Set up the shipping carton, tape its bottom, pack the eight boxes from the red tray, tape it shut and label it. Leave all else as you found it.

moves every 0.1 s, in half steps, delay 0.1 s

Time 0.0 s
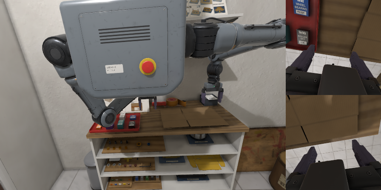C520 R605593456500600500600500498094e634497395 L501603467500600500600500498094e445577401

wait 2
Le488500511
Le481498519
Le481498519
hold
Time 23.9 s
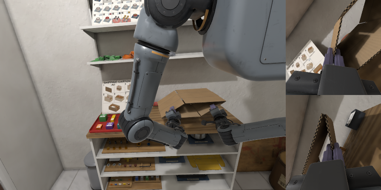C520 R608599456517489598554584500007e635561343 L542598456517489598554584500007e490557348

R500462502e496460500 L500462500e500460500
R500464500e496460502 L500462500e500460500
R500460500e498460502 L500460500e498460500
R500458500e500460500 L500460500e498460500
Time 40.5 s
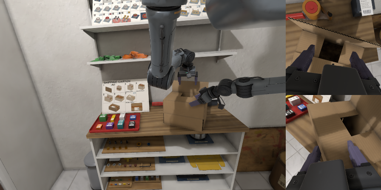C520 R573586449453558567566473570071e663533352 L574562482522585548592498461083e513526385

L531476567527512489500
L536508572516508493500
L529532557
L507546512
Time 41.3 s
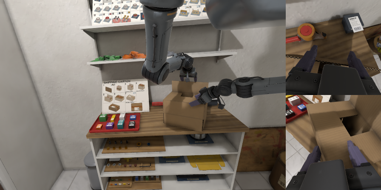C520 R574586450453558567566473570071e663532352 L579566492531575558589500454081e509525387

L471532443488500507500
L474538449488500507500
L478542457488500507500
L482548465488500507500
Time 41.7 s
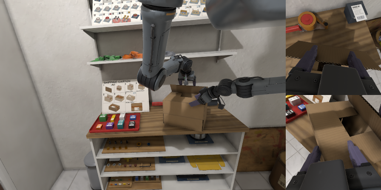C520 R573586449453558566566473570072e663533352 L574572482528580553589500454081e506528381

L487554473490500506500
L489556481490500504500
L493548488490500504500
L498528494
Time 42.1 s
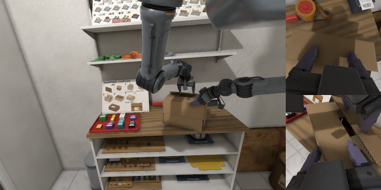C520 R573586449453558567566473570072e663533352 L572580478525584548589500454081e505529379

hold
hold
R495480480 L506478502504500498500
R488456463 L513452513510498496500e492496506
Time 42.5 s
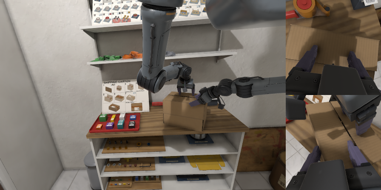C520 R573586450453558567566473570072e663533352 L571583477524585547589500454081e506528380

R482452453 L522446531512498493500
R482454451 L522446547512500493500
R497448438e531494471 L500432544508500496500
R518448423498498504504 L471422527504498498497
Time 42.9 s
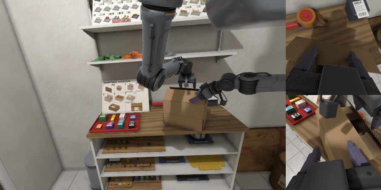C520 R570576440453559566566473570071e665533347 L575572484528580553589500454081e506527383

R534466406493494514500 L442444503504486496500
R541486394485492527509 L419478478508472492500
R544496384484490533500 L402504461512460489500
R544496384484490535514 L392516453513454487500
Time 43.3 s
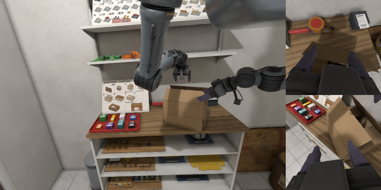C520 R576568420445557561566485574071e680527335 L564560485525576560593498464081e501528379

R546496384482490535500 L387522447513452485496
R546496384482488535518e582420456 L385524445513452485493
R546496384484490535500e572416464 L385522445513452485500
R546496384484490535523e561418469 L385522447513450485500
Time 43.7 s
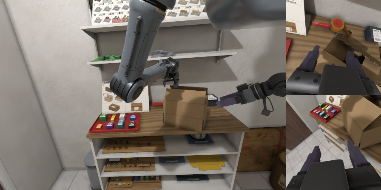C520 R586567395427548549561511579071e699512322 L539564474509568572599489498071e482529361

R548496382482488535500 L385522445513450487500
R547496394484490533500 L385524445513452487496
R529498435491494520500 L383524444513452487500e473488445
R509500478 L381522444513450487500e482490449
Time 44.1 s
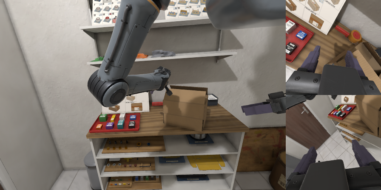C520 R596565370414533538549536580094e710495316 L514569463488561578592477532067e471525346

R500502500500500502500 L383522446513450487500e490494448
L385524441513450487495e496496450
L383526440513450487500e500496452
L383524442513450487500e502496456
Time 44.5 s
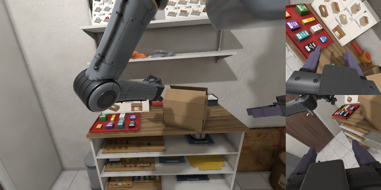C520 R597566367412530537547538580094e711494316 L488573450466556575571463560062e468523335

L385524439513452485500e504496460
R500500500 L395524443511454487500e504496466
L434514463508472494500e505498482
L479504489502490498497
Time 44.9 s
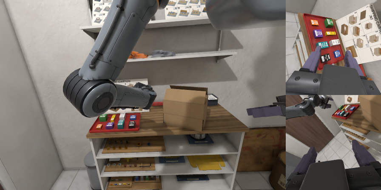C520 R597565366412530537547538580094e711494316 L462579437445554564539450577062e468522325

L498502500500498500497
L500500502500500500497
hold
hold
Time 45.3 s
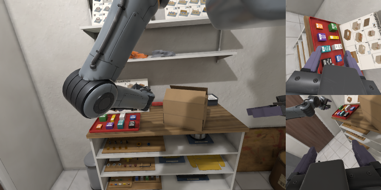C520 R597565367412530537547538580094e711494316 L461579436444554563538449577059e468522325

hold
B502499500
B508497502
L502500502 B516494504
B525490506
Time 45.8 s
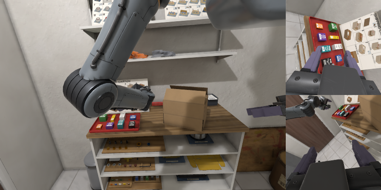C520 R598566368412530537547538580094e712494317 L461579437444554563538449577059e469522326

B533486508
B539483511
B545480512
B551478513
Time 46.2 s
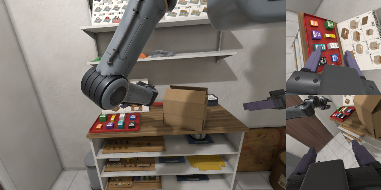C520 R603565382411530535545538581094e718494334 L465579448443554562536449578059e475522337

B556477514
B560476515
B562474516
B562473516
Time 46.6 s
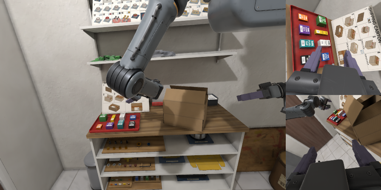C520 R613566407410530531541538583094e730494364 L471579467440554559532449580059e486522356

B563474516
B562475516
B560475516
B556476515
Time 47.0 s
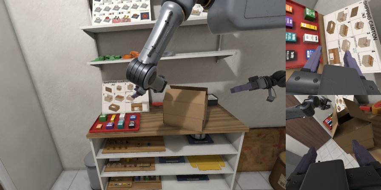C520 R622565436408530526537538585094e741494399 L478579488437554556528449581059e498522379

B551478513
B546481512
B540483510
B533486508
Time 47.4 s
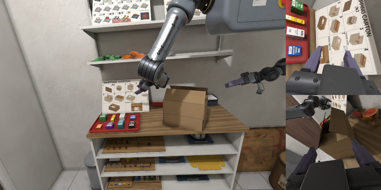C520 R628565460407530522533538586094e749494428 L482579507435554553525449582059e507522398

B525489507
B517493505
B509496502
hold
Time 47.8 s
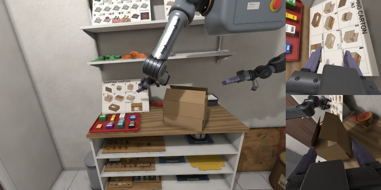C520 R631565473407530520531538587094e752494443 L484579516434554552523449583059e512522408

hold
hold
hold
hold
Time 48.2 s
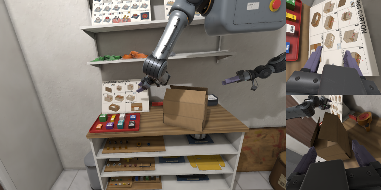C520 R631566473407530520531538587094e753494444 L484579516434554552523449583059e512522409

R450498500503496486500 L534518504509496478500
R398496501507492472500 L568536509520490453500
R380492502508490468500 L578542508523488445500
R384492502508490466500 L581544510519490445500e541510474
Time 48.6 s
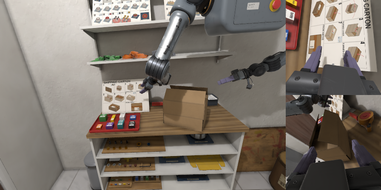C520 R621565473410539518532533589094e748502443 L492583518442561554510440580059e516523406

R386492501506490464500 L583544518514496449500e535512486
R384492504506488466500 L583546526506500454500e536518502
R386492503508488466500 L584552532494508460500e533522524
R388494503508490464500 L586556540482518469500e528526547
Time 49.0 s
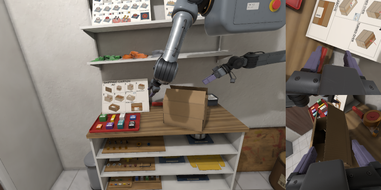C520 R592563474423562514531517593094e718528447 L512595522468576557480436574059e526528405

R386494501506490466500 L582560546473528477500e524532575
R388494503506490466500 L585564554465536482500e525534601
R402502503507492470500 L585566558461540484500
R418518502505494474500 L579560554461540488500
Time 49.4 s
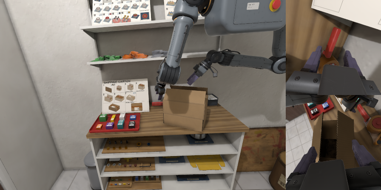C520 R569562475439578513528506596094e690537453 L528607531490588546487453587059e530533419

R454552500503496484500 L552536532474526491500
R484580499 L516510509
R502584498
R504572500
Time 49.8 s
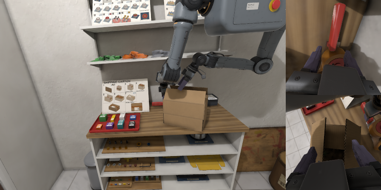C520 R558572476449585513525500597094e675537461 L539615538503596529502471596059e536536437

R504562500
R506550500
R506536500 L500500500
hold
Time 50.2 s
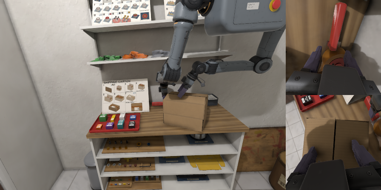C520 R557583475448584513524500597093e676537463 L539615538503596529502471596059e536536437

hold
hold
L500514506486500501500
L499528512470500501500
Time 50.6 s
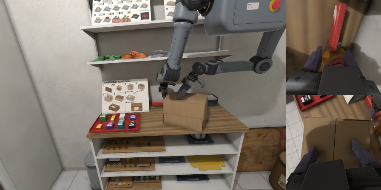C520 R557584475447584513524500597093e677537463 L539616538503596528502472596059e536536437

L501532518466500500500
L500534510468500500500
L500536506476502501500
L500540504486500501500
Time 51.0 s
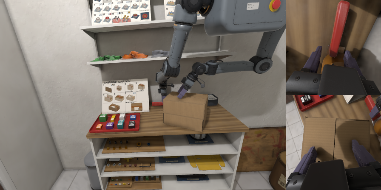C520 R557584476448584513524500597093e677537463 L539623541502600504502496600059e539534455

L502548500
L502548500
L500530498
hold
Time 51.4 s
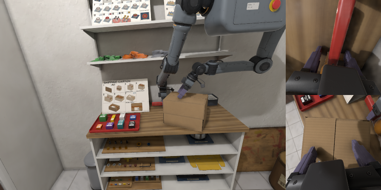C520 R557584476448584513524500597093e676537463 L539633541502600500502500600059e540530466

hold
L500500500500500500460
L500500500500500500460
L500500500500500500460
hold
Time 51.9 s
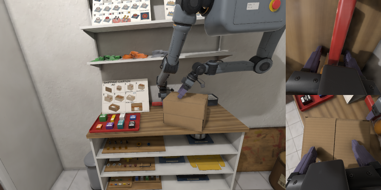C520 R557584476448584513524500597093e677537463 L539633541502600500502500600059e540530466

L500500500500500500460
L500500500500500500468
hold
hold
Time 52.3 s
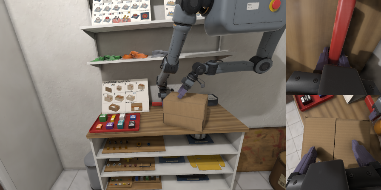C520 R557584476448584513524500597093e677537463 L539633541502600500502500600027e540530466

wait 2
L498472498511500514500
L500444496519498525500
L506436492523498529500e462516416
L508436496523498529500
